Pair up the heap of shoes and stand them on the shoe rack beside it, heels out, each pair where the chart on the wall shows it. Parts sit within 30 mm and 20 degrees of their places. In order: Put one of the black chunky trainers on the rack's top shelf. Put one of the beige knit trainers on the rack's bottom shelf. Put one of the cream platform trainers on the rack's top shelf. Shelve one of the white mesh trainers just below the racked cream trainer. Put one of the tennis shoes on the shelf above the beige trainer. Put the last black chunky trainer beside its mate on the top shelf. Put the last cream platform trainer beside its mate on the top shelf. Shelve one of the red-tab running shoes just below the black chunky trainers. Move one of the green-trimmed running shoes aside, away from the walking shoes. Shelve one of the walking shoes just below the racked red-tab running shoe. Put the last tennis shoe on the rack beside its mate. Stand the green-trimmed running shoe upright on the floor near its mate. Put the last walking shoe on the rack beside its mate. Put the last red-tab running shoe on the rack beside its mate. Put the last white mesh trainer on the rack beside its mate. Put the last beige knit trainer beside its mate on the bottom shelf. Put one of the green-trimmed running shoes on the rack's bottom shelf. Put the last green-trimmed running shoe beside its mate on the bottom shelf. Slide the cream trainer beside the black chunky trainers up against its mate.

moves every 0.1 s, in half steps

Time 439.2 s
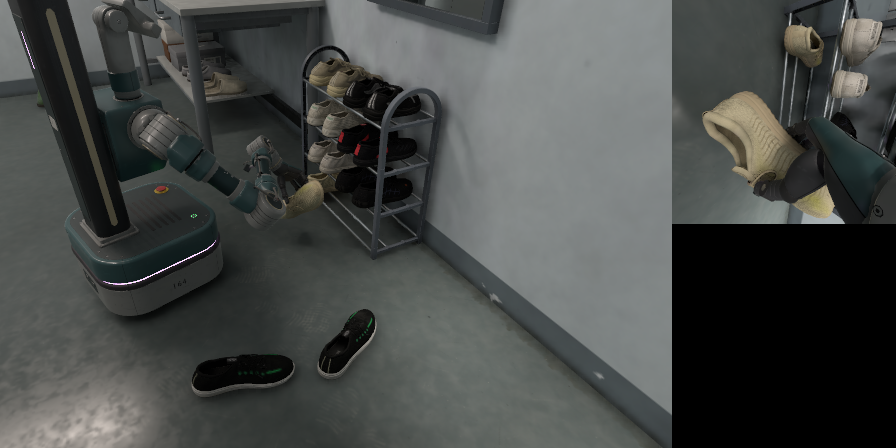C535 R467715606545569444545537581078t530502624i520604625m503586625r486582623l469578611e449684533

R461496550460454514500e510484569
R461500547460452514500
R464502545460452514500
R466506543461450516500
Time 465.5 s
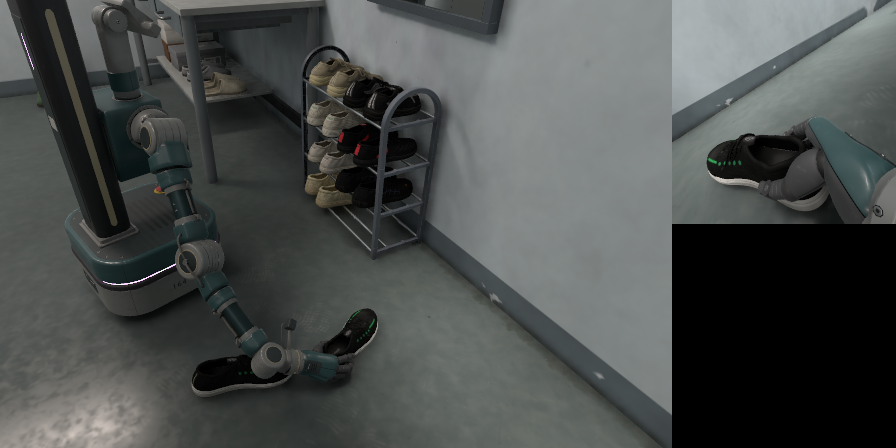C535 R507752459544551574587498450065t525505625i522587629m502583626r486580623l471577612e411691483

R496466501
R500448497
R503440497
R502436499l500490500
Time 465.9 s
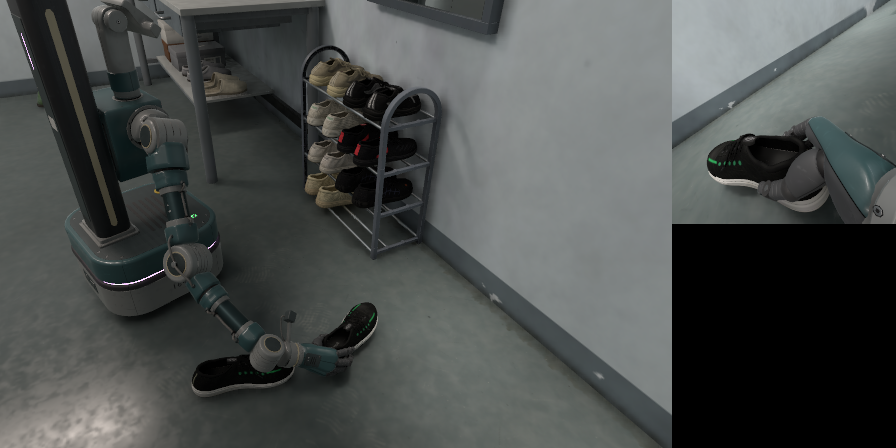C535 R506743459543551574587499450065t525505625i522588629m502583627r485580623l469576612e403692482

R500438500l500488500
R500456500
hold
Rl502489499
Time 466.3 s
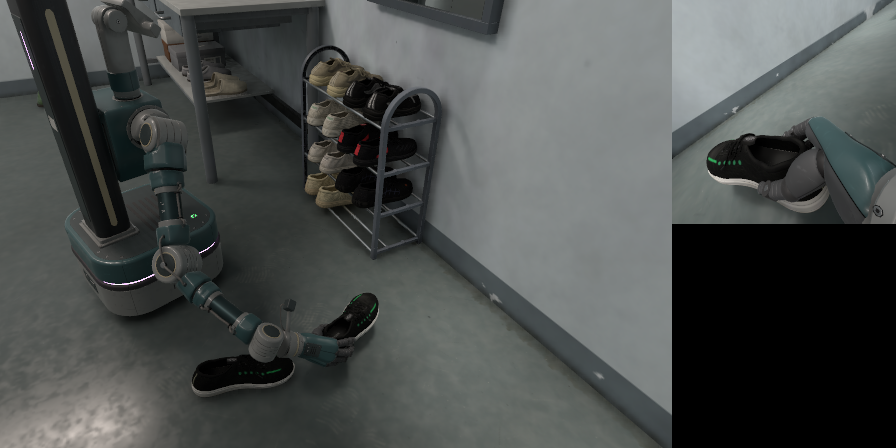C535 R506735459543551574587500450065t526505625i522588629m502582627r485579623l468574612e398692479

hold
hold
hold
B502502500
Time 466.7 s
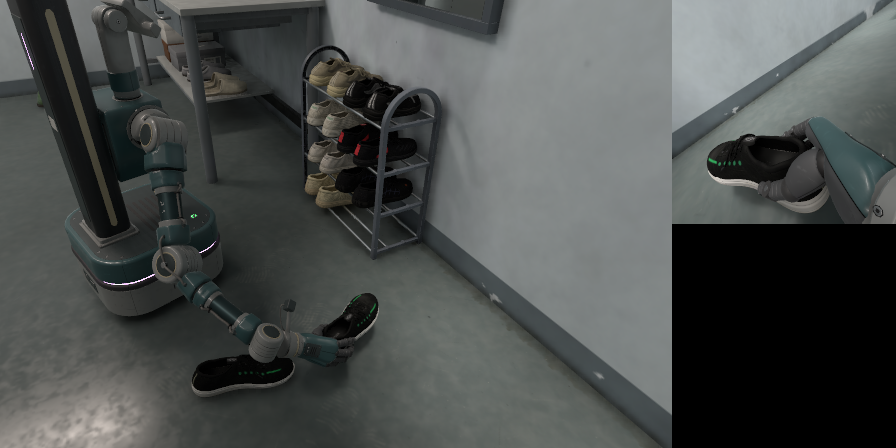C535 R506735459543551575587499450065t526504625i522588629m502582627r485579623l468574612e398692480

B506511500
B513524500
B520537500
B526547499
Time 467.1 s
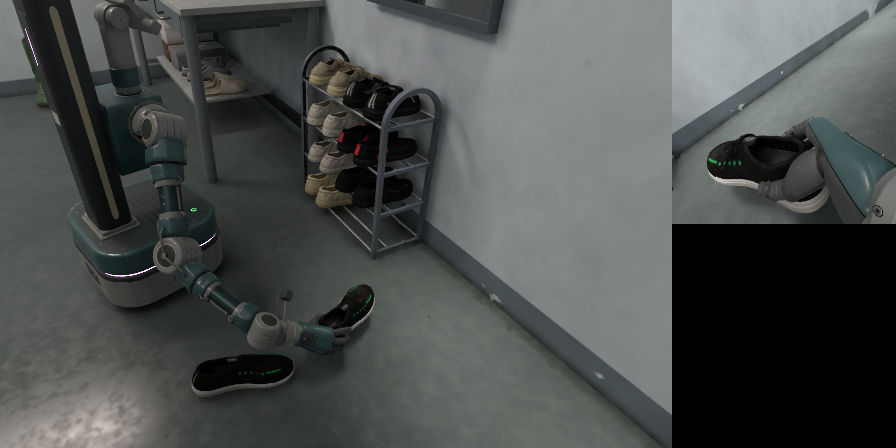C535 R503735471543551575587499450065t526504625i522588629m502582627r485579623l468574612e395692489

B529553499
R500498500 B530555500
B530554500
B528549500
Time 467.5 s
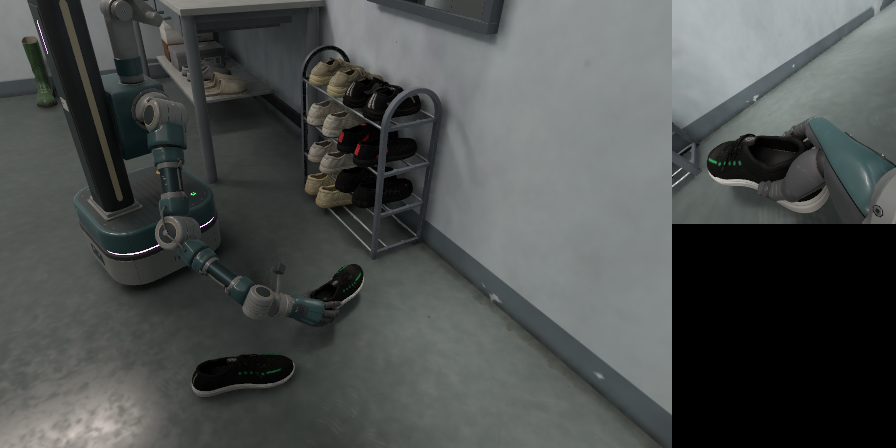C535 R496735496543551574587499450065t526504625i522588629m502582627r485579623l468574612e388692514

B523542499
B517532500
B511520500
hold
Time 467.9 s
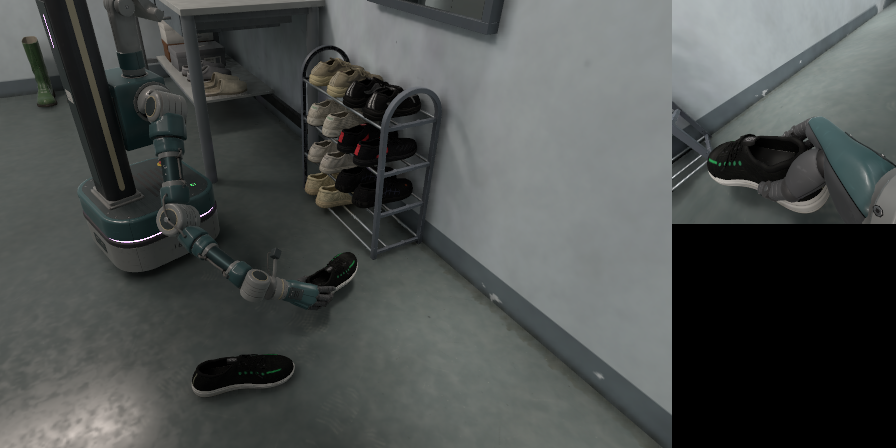C535 R492735510543551574587499450065t526504625i522588629m502582627r485579623l468574612e384692530

hold
hold
hold
hold
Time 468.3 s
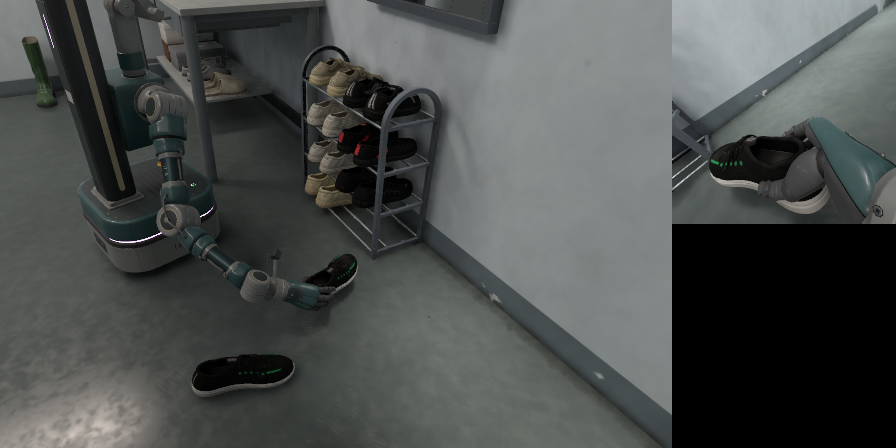C535 R493735509543551574587499450064t525505625i522588629m503580626r485578623l466573611e384692530

hold
R500492500497498500500
R498462501481482502500
R498430504463466505500
R497412505453456505500
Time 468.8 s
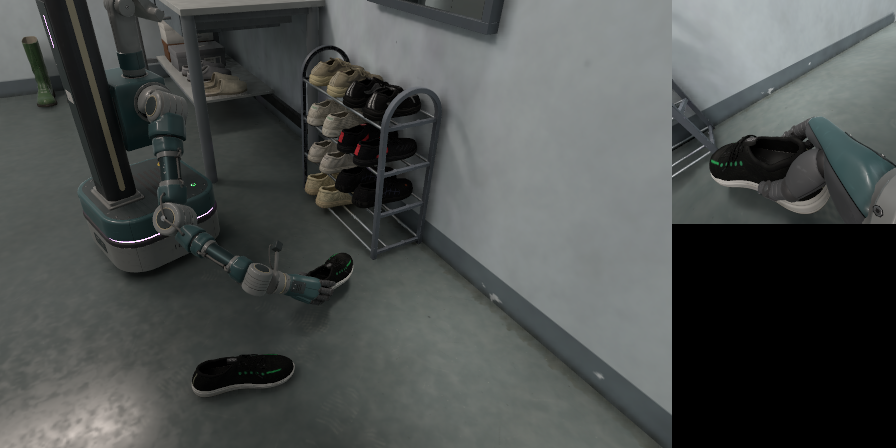C535 R492729509534562571592495461064t525505625i522588629m503580626r485578623l466573611e383688525

R493416508451454506500
R493418511451452506500
R492422512453450505500
R490424513453450505500
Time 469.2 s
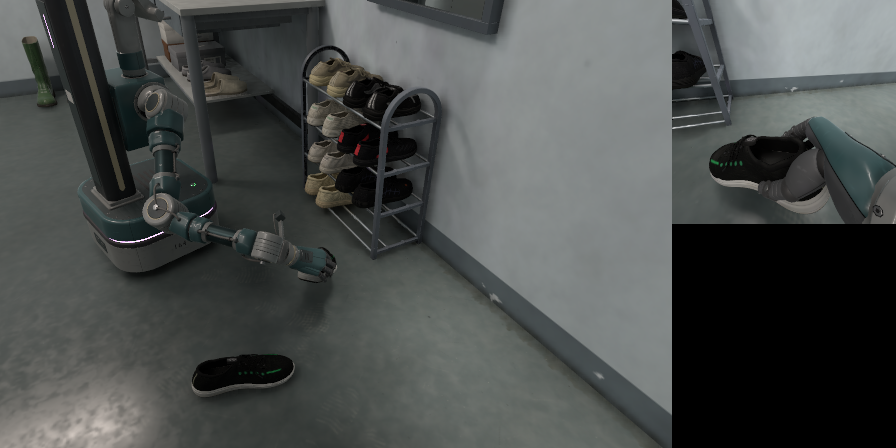C535 R490715511511583554599491492064t525505625i522588629m503580626r485578623l466573611e383674513

R489430514451448503500
R488436517454448504500e524454478
R488440520455448505500e529472492
R486444521457446504500e530484499
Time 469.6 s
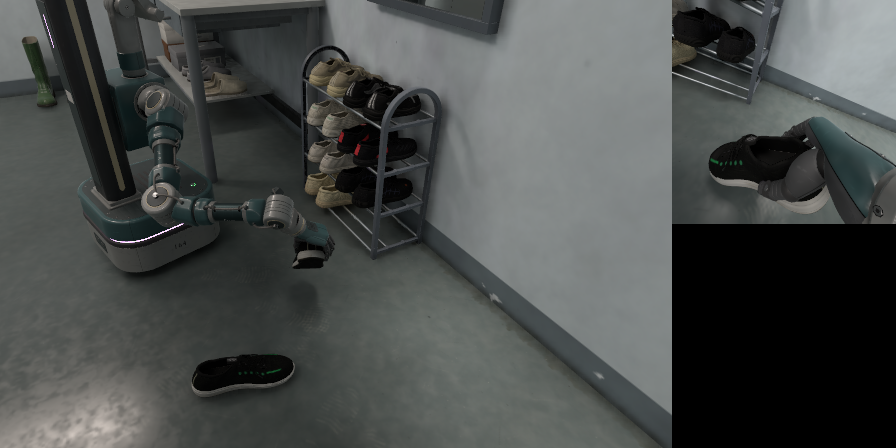C535 R486701514493598518593500536064t526505625i522588629m503580626r485578623l466573611e387664508

R485448523456446502500e531490503
R483454524457446504500e531496506
R483456524457444504500e530488502
R483462524458444506500e523480497
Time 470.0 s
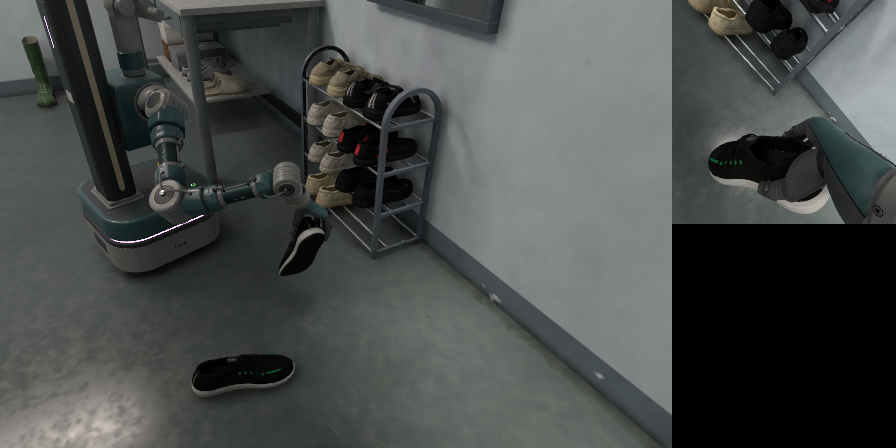C535 R483691517491598481572519567064t526505625i522588629m503580626r485578623l466573611e392662508

R482464525458444506500e523484500
R480468526458444506500e520484499
R480472526458444506500
R480476526458444508500
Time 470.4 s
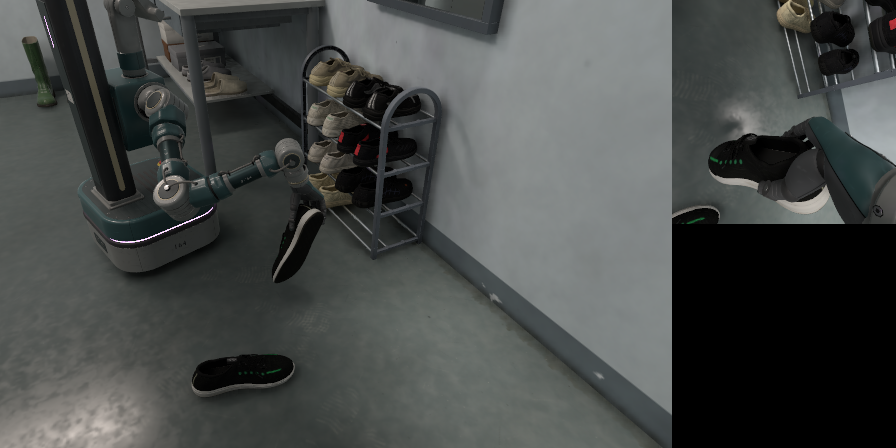C535 R479685521503587450541545580064t526505625i522588629m503580626r485578623l466573611e396658508

R480480526459444510500e515478496
R481484528461442509500e514490501
R481488528461442509500e509486498
R481492528459444510500e506490498
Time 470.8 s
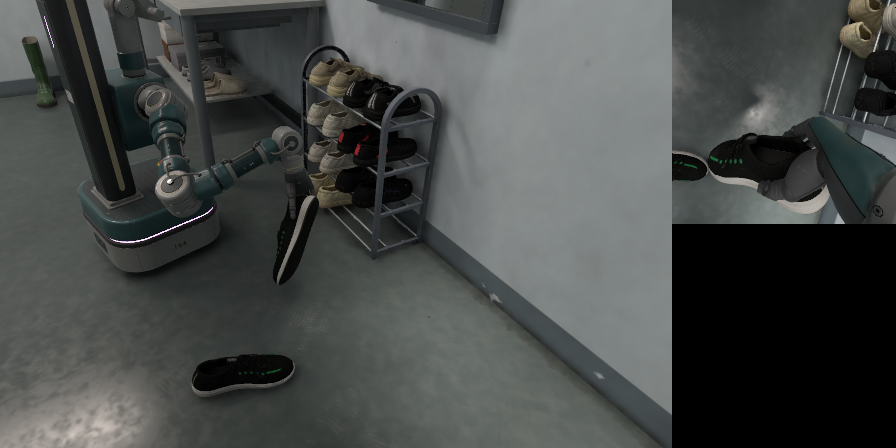C535 R476681526524569432505569572063t526506625i522588629m503581626r485578623l466573611e398654507

R481496528459444510500e508492501
R484498528459444510500e506488498
R483502527459444510500e503496500
R484506528460444511500e503496500
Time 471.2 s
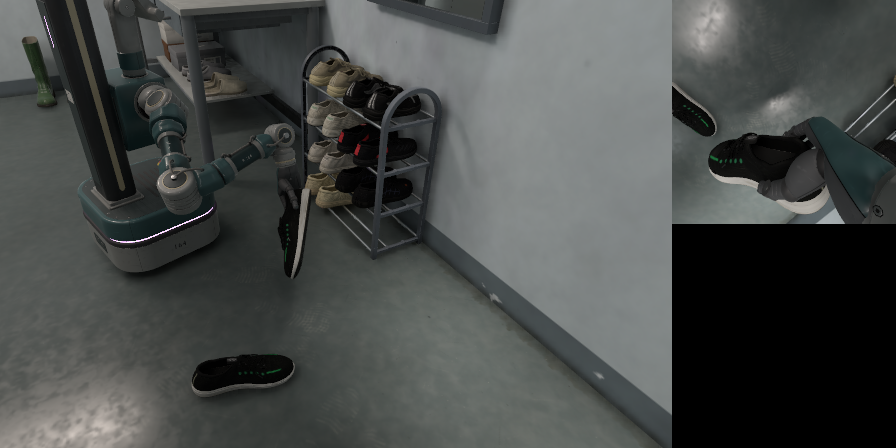C535 R473680531546552428478585548063t526506625i522588629m503581626r485578623l466573611e398652506

R485510530459444513500e503498500
R485512530459444513500e504498502
R485516530459446513500e501502502
R488520530457446514500e501508502
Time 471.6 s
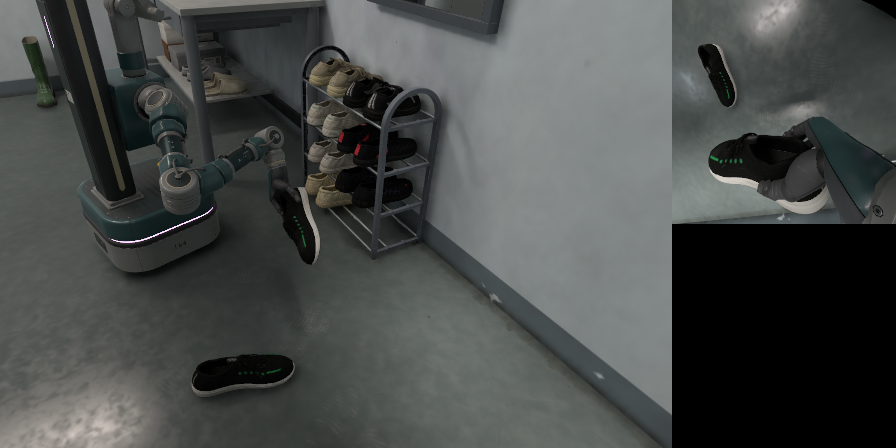C535 R471683538572535441457590502063t526506625i522588629m503581626r485578623l466573611e399652507

R491524530456444512500e497514503
R491530530458446511500e493516503
R491532530458446511500e490516503
R494536533456446512500e491516502
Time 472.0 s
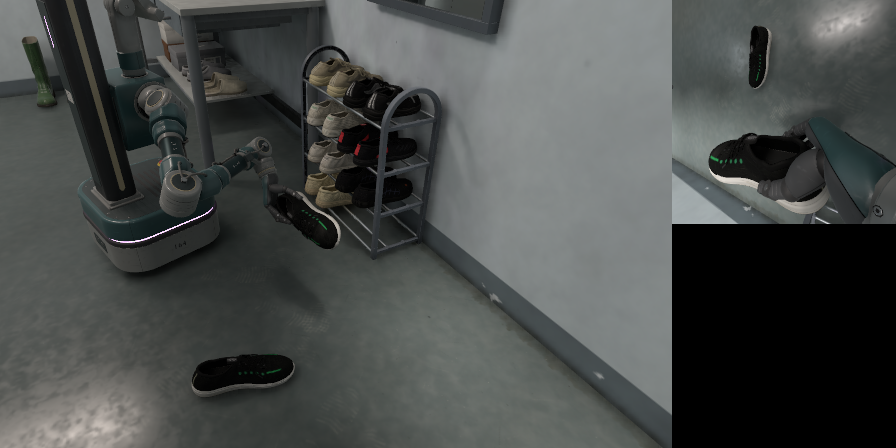C535 R470688544588527460457582462063t526506625i522588629m503581626r485578623l466573611e398655507

R495540532456446512500e491514502
R498546532455448511500e496510501
R498550530454448509500e513488500
R501554530454448509500e540466501
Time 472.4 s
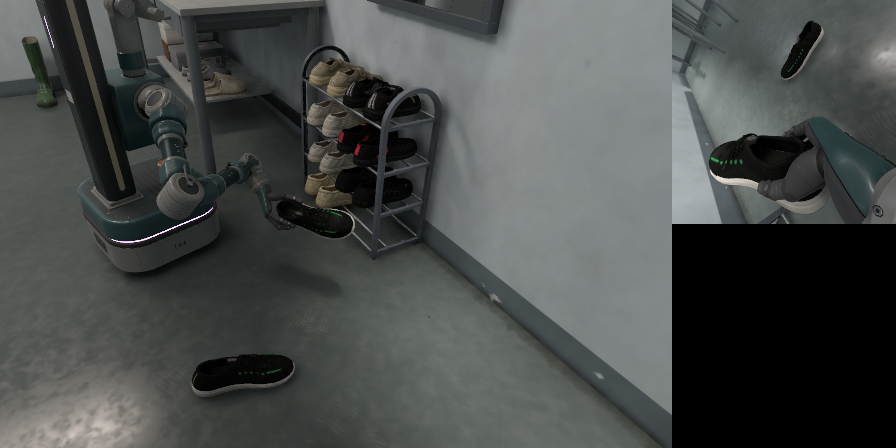C535 R470699553596527491477556421063t526506625i522588629m503581626r485578623l466573611e398656508

R502558532454448509500e559460509
R505564532454448509500e569468521
R505570532452448508500e568480527
R508576529453448505500e540512527
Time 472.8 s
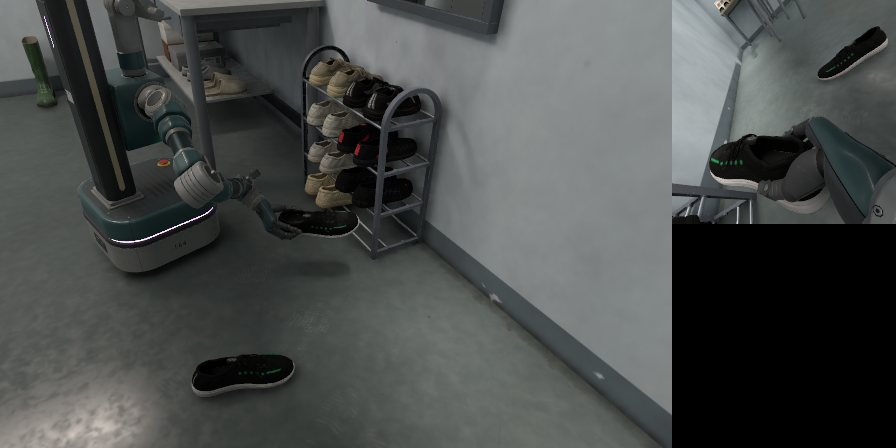C535 R471713560592535517508524403063t526506625i522588629m503581626r485578623l466573611e412650512

R510582528453448505500e508538519
R509584527455452505500
R509582524460456504500
R511578520464460501500
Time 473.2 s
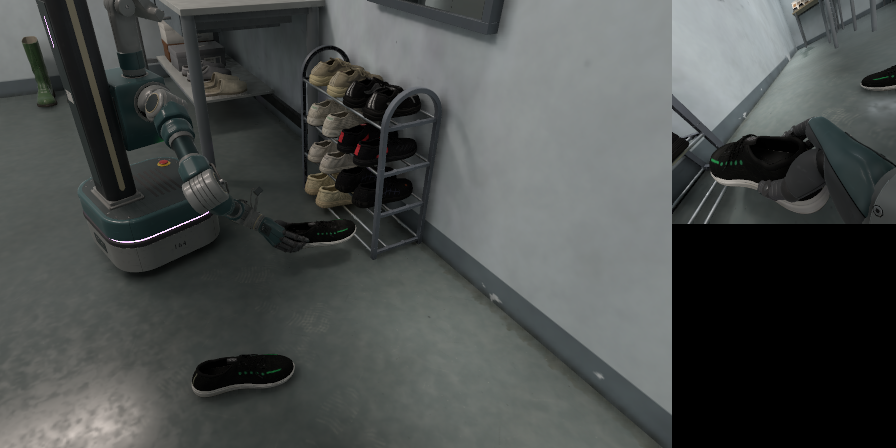C535 R473729566584544532538496408063t526505625i522588629m503580626r485578623l466573611e412658515

R510570515469466500500
R505542509482480499500
R500514503
R497500500500500500500
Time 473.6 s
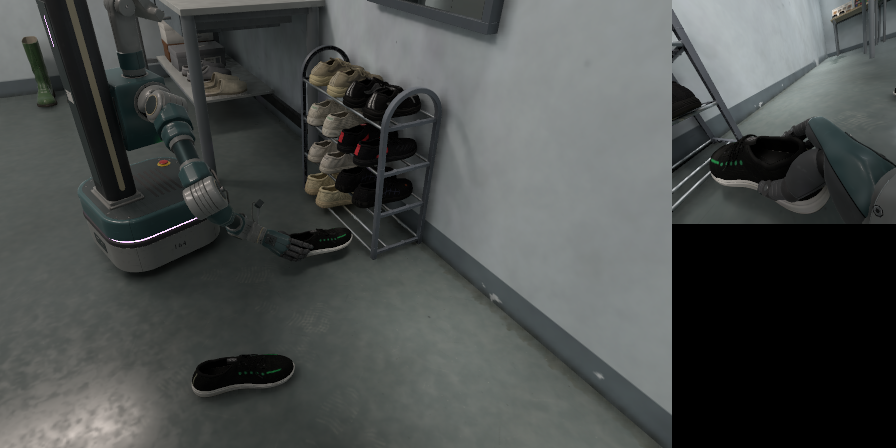C535 R475741568576551540555480419063t526505625i522588629m503580626r485578623l466573611e411664518

hold
R504498502
R531498516499500496500
R562502532498498491500
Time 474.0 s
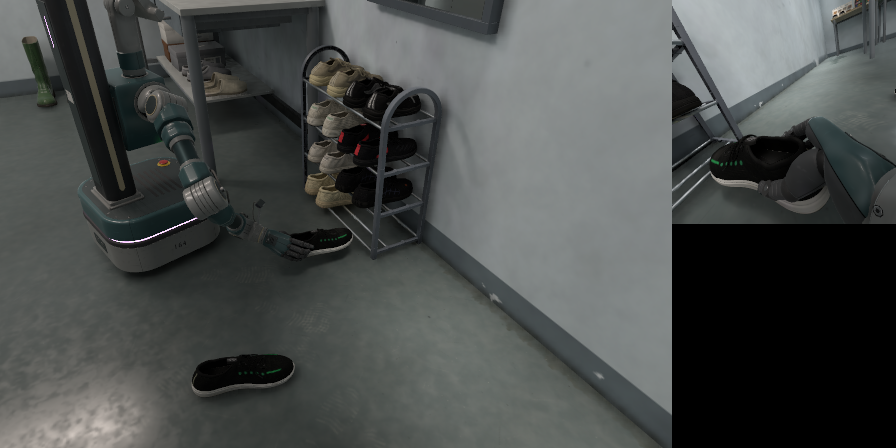C535 R477741570577551539555479419063t526505625i522588629m503580626r485578623l466573611e411665518

R581504543498498488500
R585504547498498488500
R586502549
R584502550
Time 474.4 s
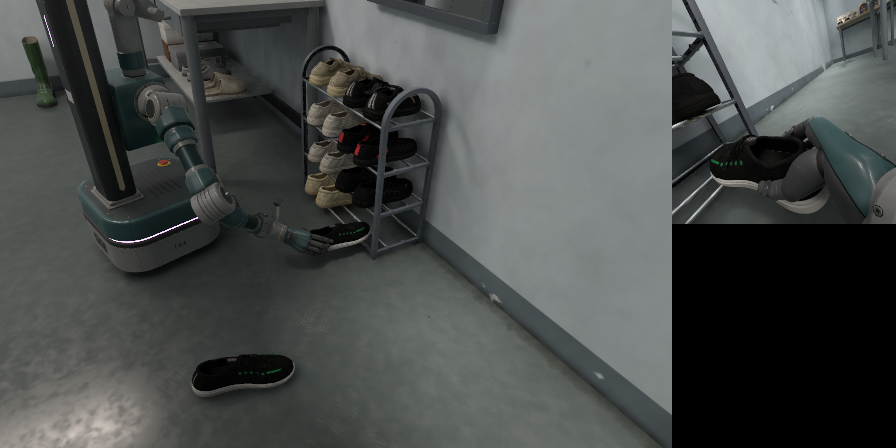C535 R495742579579546539555474420063t526505625i522588629m503580626r485578623l466573611e414675527

R583500551e538522554
R581500550500498500500e552510558
R580498548e553504560
R575500545e546506563
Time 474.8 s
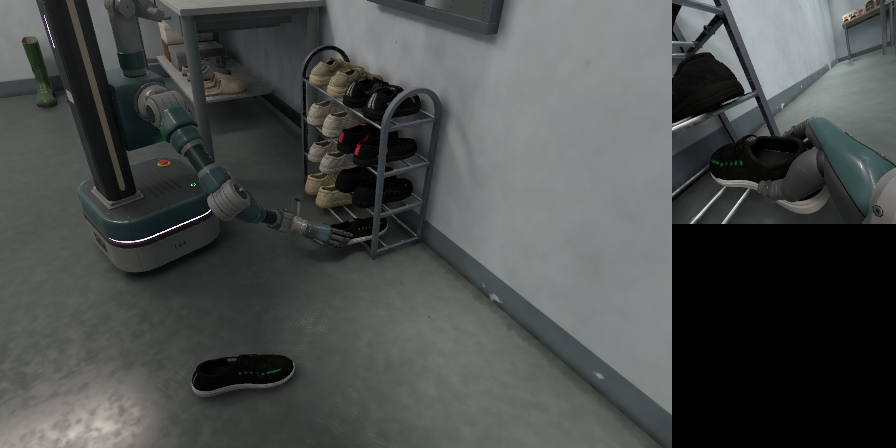C535 R512743589579546540555474421063t526505625i522588629m503580626r485578623l466573611e423678539

R568498543e539506561
R561496538e531506557
R552498533e523506551
R545498528e519506546
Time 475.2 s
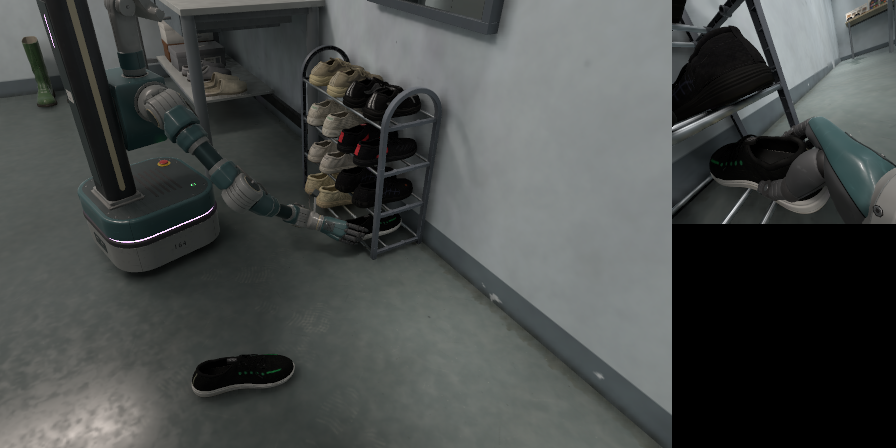C535 R526743596579546540555474421063t526505625i522588629m503580626r485578623l466573611e430679551

R539498523e516506541
R532500520500500500500e513506538
R519510513498500504500e512500531
R508516507495500507500e513496523
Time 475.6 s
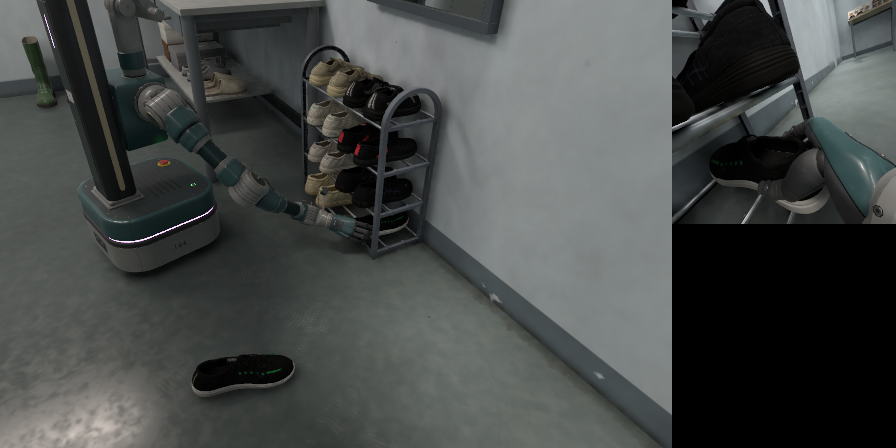C535 R532745600578548540555475421063t526505625i522588629m503580626r485578623l466573611e433680559

Re507496512
hold
hold
R500500500
Rt488505501i499508498m500508500r500508500l499507500
